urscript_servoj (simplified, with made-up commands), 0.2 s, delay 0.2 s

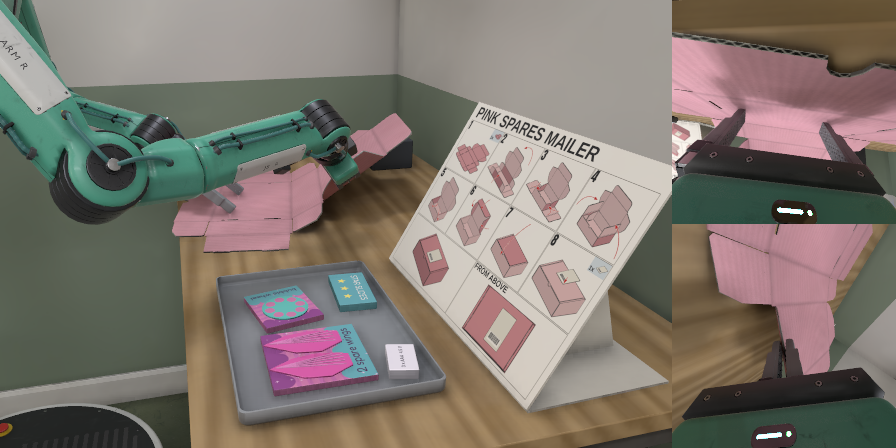R joints 31 14 -37 75 64 -53 4, 680 -13 100, 32 72 -61, -38 69 62, 7. L joints -1 33 -44 110 -12 -47 49, 487 151 18, 73 -19 -65, 25 97 0, 110. Torso joints 787. Base. Camera 388 -1108 436, 24 90 -36, 97 -25 0
right: servoj([0.5415, 0.2520, -0.6393, 1.3158, 1.1190, -0.9301, 0.0737])
right: rq_move(239)
left: servoj([-0.0146, 0.5769, -0.7718, 1.9153, -0.2138, -0.8118, 0.8471])
left: rq_move(0)
set_torso([0.787])
set_base([0.000, 0.000, 0.0000])

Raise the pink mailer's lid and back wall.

right: servoj([0.4988, 0.3566, -0.7301, 1.5552, 1.0851, -0.9140, -0.2100])
right: rq_move(238)
left: servoj([-0.0056, 0.5741, -0.7807, 1.8906, -0.1913, -0.8171, 0.8403])
set_torso([0.786])
set_base([0.000, 0.000, 0.0001])
